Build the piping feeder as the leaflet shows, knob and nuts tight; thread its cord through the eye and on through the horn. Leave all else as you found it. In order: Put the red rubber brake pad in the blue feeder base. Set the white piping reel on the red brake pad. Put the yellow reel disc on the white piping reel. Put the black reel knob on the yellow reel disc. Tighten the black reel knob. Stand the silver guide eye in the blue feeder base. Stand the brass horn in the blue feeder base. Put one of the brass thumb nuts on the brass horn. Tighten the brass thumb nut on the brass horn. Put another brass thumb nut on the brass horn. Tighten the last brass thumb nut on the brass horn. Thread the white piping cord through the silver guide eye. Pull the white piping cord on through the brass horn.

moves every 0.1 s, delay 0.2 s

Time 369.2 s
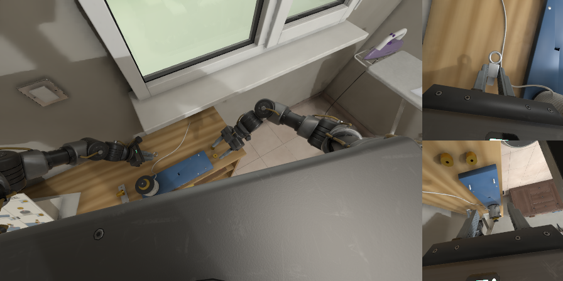C564 R507680322435566462550500414060e598617312 L426704323540589523552499415021e373597273

L567497479
L565497476
L558497475500501500500
L551497477
L538498482
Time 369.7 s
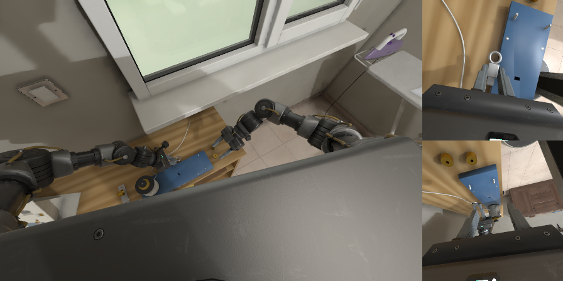C564 R507680322435566462550500414060e598617312 L457703316540589523552499414021e384605277

L525499487
L511500494
hold
hold
hold
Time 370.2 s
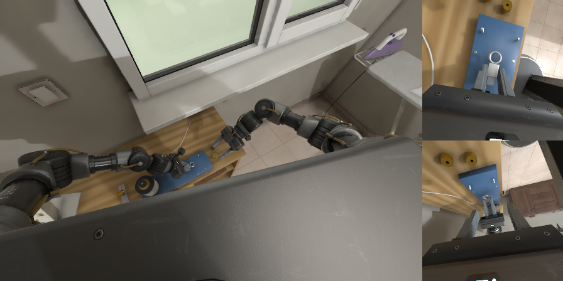C564 R507680322435566462550500414060e598617312 L470702310540589523551499414021e389609278

L500507500
L500513500
L500515499
L499511500500500500521
L500506500
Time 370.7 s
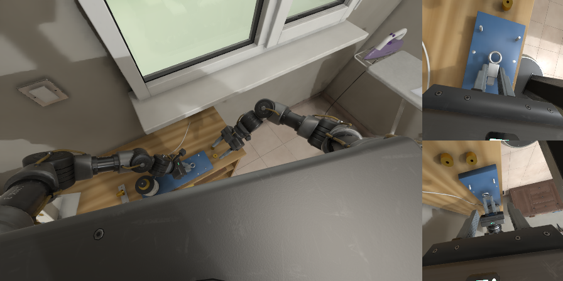C564 R507680322435566462550500413060e598617312 L471706310540589523551499414021e391611277

L500503500
hold
hold
hold
hold
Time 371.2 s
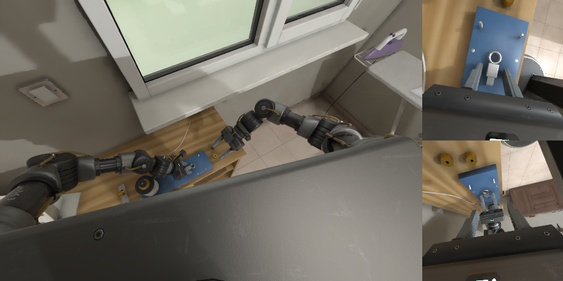C564 R507680322435566462550500413060e598617312 L470708310540589523551499414042e391612277

hold
R494504498500500500484 L499489499500499500500
R487510496 L495479498498496500512e489488504
R474519492500500501500 L483471493493486499500e477483499
R464527490 L469469487487475498500
R455531488500500501500 L458466481484467497500
R452531489500500501500 L452462479483464497500
R456528490 L449459477483464498500
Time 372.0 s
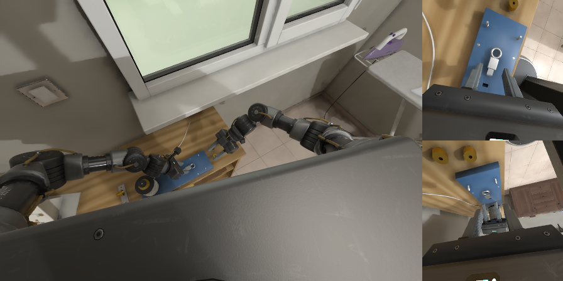C564 R497687319434565462550500414044e586623311 L463697306537590521568490427043e380605274

R462523491 L449456477483463498500
R473515493500501500500 L450457478484463499500
R483509494 L451461478484462499500
R493504497 L454468480485462500500
R498502499500500500500 L456474481485461500500e476469482
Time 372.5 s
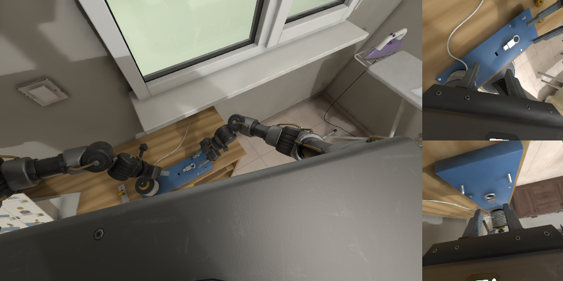C564 R480698314434564461550500414044e571627310 L441678296529594518595474482054e362590262

L460482483486461500500e481474483
L462489485487461500500e484478482
L465497486488461501500
L467502487489461501500
R500500499 L469507488489460502500
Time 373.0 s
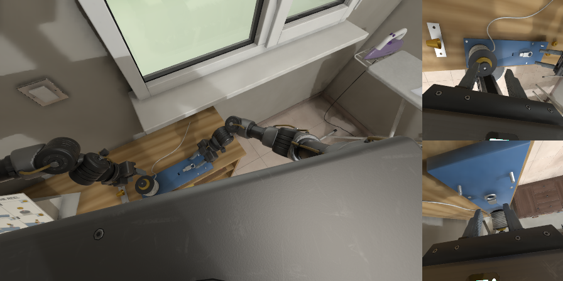C564 R478699314434564461550500414044e570627310 L421668287521597512586476546054e353579253

L471511489490460502500
L473516490491460503500
L474519491492461503500
L476522491492460503500
L477524492493460503500e501507496
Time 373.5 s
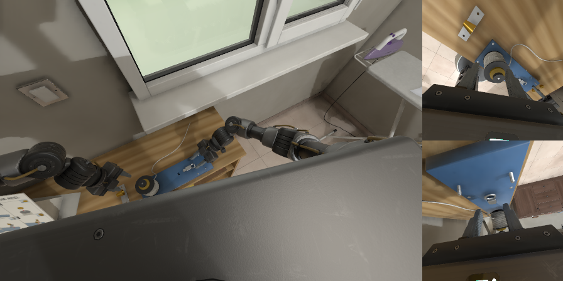C564 R478699314434564461550500414044e570627310 L408673282512599507540489591054e351579247

L478527492494460504500e502509497
L479529493495461505500e504511500
L481528494496463505500
L483526495497467505500
L487520496498475504500
